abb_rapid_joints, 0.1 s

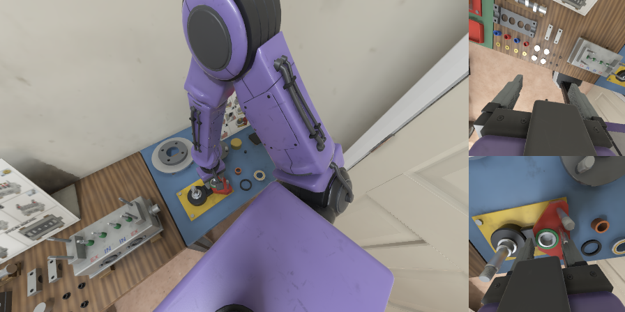R joints 145 -6 9 133 0 -13 27, 353 -190 58, 0 0 -100, -17 -99 0, 55. L joints 167 -7 -37 99 40 -89 -13, 421 429 379, 0 0 -100, 0 -100 0, 94. Torso joints 755. Base. Head -46 56. Camera 100 -51 659, 39 -40 -83, -72 -70 0
T_ROB_R: MoveAbsJ [144.8,-5.8,9.3,132.9,0.2,-13.3,27.1], vmax, fine, tool0;
T_ROB_R: g_MoveTo 55.3;
T_ROB_L: MoveAbsJ [167.0,-7.2,-36.7,99.3,40.1,-89.1,-12.7], vmax, fine, tool0;
T_ROB_L: g_MoveTo 94.0;
Set_torso [755.1];
Set_base [0.0,0.0,0.0];
Set_head [-45.8,56.2];

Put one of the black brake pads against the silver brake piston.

T_ROB_R: MoveAbsJ [153.5,-4.0,10.2,135.2,2.2,-20.9,28.9], vmax, fine, tool0;
T_ROB_L: MoveAbsJ [167.1,-7.2,-36.7,99.4,40.1,-89.0,-12.7], vmax, fine, tool0;
Set_head [-45.7,56.2];
